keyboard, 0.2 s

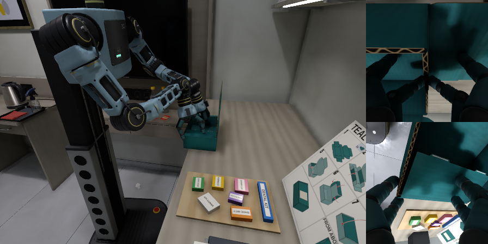R 32 465 781, 23 93 -27, 96 -18 21, 81, tips 19 -48 131, 19 49 131, -19 48 131, -19 -47 131. L 117 515 974, 36 93 -9, 23 1 97, 88, tips 19 52 130, 19 -52 131, -19 -7 126, -19 7 126. Base. Camera 1389, -1 46 89, 100 2 0

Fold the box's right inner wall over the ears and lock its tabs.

R> a5 f1 s2 i2 q11 j1 x7 index 0 -6 0 middle 0 -6 0 ring 0 4 -1 L> x1
